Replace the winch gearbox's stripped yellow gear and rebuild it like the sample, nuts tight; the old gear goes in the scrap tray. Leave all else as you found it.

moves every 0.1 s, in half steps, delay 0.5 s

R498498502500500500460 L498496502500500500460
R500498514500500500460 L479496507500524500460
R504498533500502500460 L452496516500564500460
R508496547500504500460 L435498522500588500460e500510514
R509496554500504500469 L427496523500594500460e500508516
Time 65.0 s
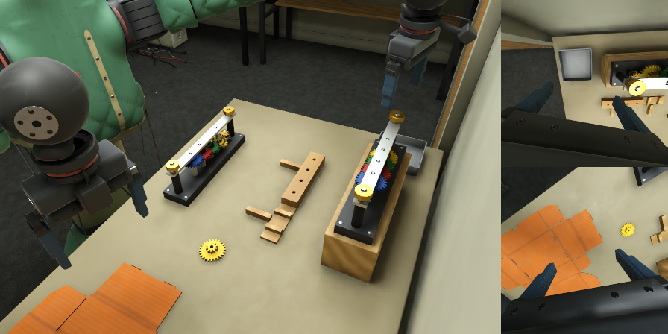C541 R446604334500600500570500572110e323567313 L575606424500600500430500428110e547569546

R511498560 L414496528500596500500e500510518
R511498570500502498500 L404498530500594500500e500512520
R514498578500504498500 L395498533500594500500e499514522
R516498583500504500500 L393496535502594502500e500514518
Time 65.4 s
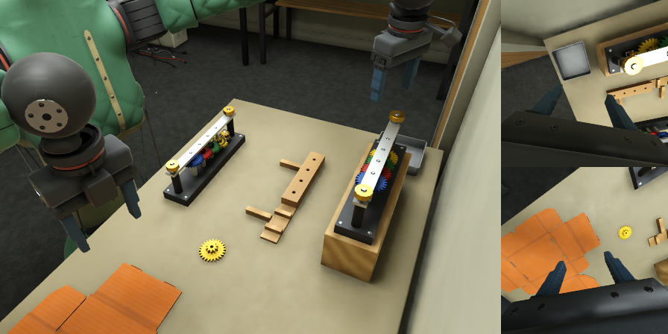C541 R447605338500600500571500571061e324566313 L569606426500600500412500453069e547570549

R516500583 L393496535502594502500e499508510
R514500584500502500500 L393498533500594502500e499508510
R514498584500504500500 L391498533500592502500e499506506
R514498584 L389498533500594500500
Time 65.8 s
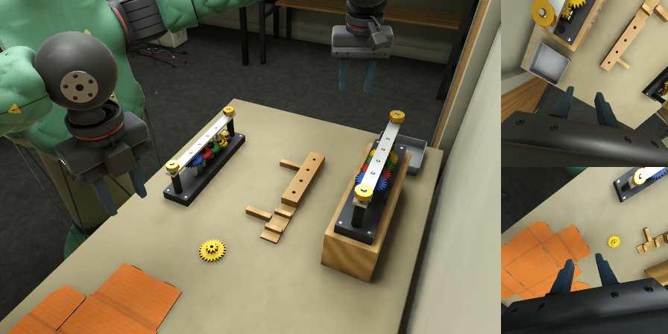C541 R450604353500600500572500569040e329564314 L549606432501600500403501524040e546571556

R514500582502502498500 L391496533500594500500
R514502580502504498500e561486512 L391498533502594502500e501506490
R513502574e559484513 L397500532502594502500e501502488
R511504570500502500500e557488513 L400500530502596502500e504504482
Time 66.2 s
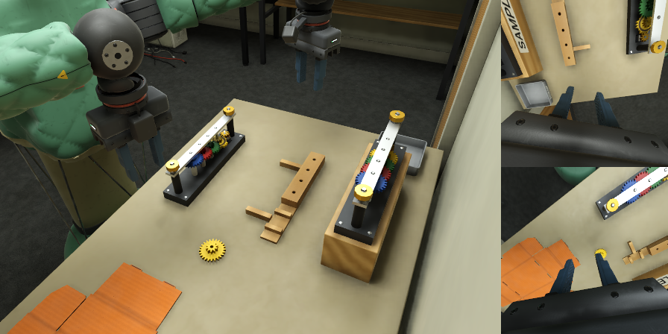C541 R454605374500600499574501567040e343559316 L523607440500600500450500587040e545573562

R509506556500504500500 L414500526500594500500e505506478
R507506543 L431500520500594500500e507512479
R503504527 L456500511502570502500e506512483
R499502510 L481500504502530502500
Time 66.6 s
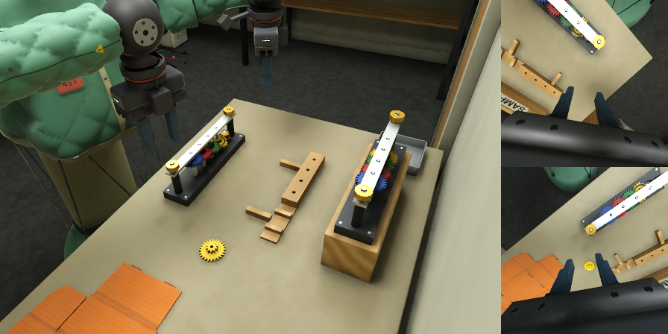C541 R457605389500600500576500565040e352556318 L503607446501600500511500599040e545574563

hold
L498496500500500500500
hold
R498496502500502500500
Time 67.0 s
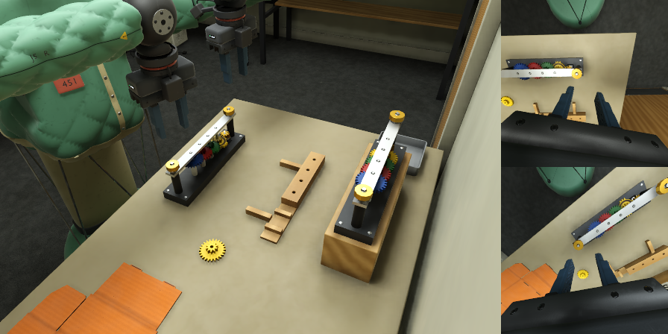C541 R459607401500600499577500564040e361553321 L487607451501600500572500569040e546574560

hold
L496496500
R496498500 L494494499
hold
hold
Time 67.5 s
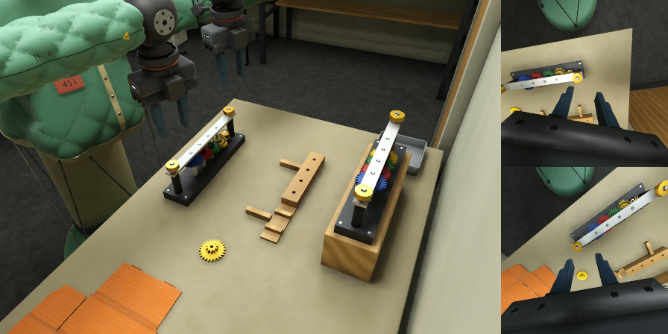C541 R459608401500600500577500564040e362553321 L486608451500600500577500564040e546574559

hold
R487510492 L487510492
R476526485 L478526485
R476548485 L478548485
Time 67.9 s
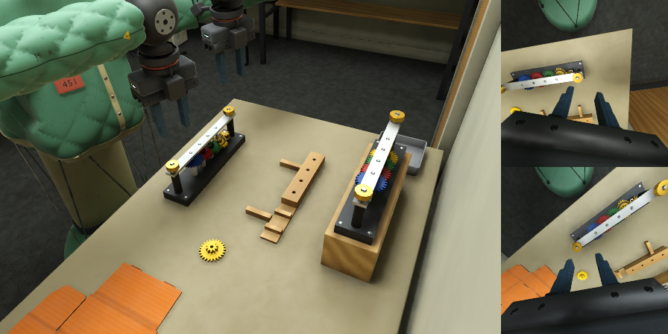C541 R459607401500600500577500563040e362553321 L486607451500600500577500564040e546574559

R485564492 L485562492
R492568497 L490570499e508534499
R496562500 L496564500
R496550501 L496548500498502500500
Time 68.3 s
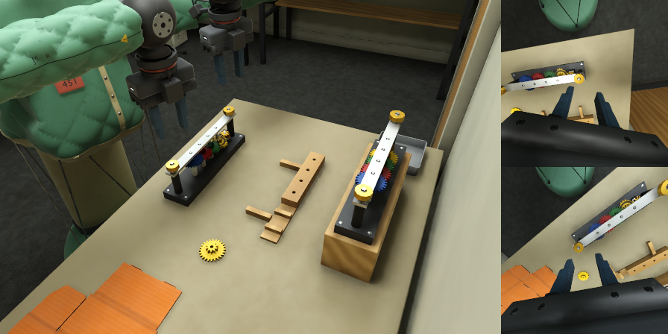C541 R458609400500600500577500563040e361554321 L484609450500600500577500564040e546574557

R496536501e508522497 L496534500
R498516500e504510499 L496516500500500500500
R498502500
hold
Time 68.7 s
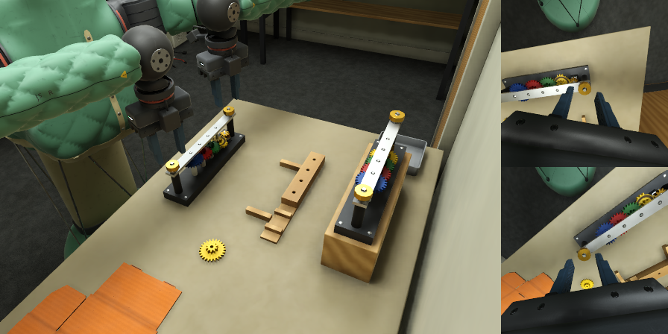C541 R455623398500600500577500563040e359561318 L482623449500600500577500564040e548580554

R498496500500500500460 L498496500500500500460
hold
hold
hold
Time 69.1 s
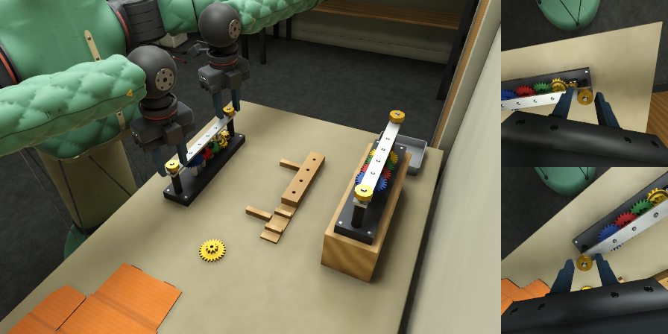C541 R455630398500600500577500564040e360565317 L482630448500600500577500563040e548584554

hold
hold
R498498502500494498500 L496498500500492500500
R498498502500456498500 L496498500500454500500
R498498502502414500500e505526495 L496498500500412500500e500492498
